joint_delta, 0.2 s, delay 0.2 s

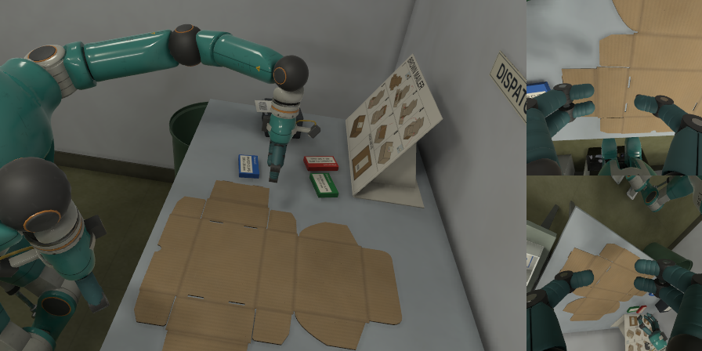R joints 76 106 -17 107 -47 97 90, 406 -313 1018, -2 40 -92, -63 71 32, 45, tips 0 -32 130, 12 30 130, -12 30 130. L joints 131 49 -84 59 -71 93 -50, 645 127 930, -1 -9 -100, 1 -100 9, 45, tips 0 32 129, 12 -30 131, -12 -30 130. Torso joints 336. Base. Camera 636 -742 1537, -1 81 -58, 99 10 12

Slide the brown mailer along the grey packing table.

R614402338411476477206501t500500500i500500501m500500501 L500500500500500500500501t500500500i500500500m500500500 B500500500
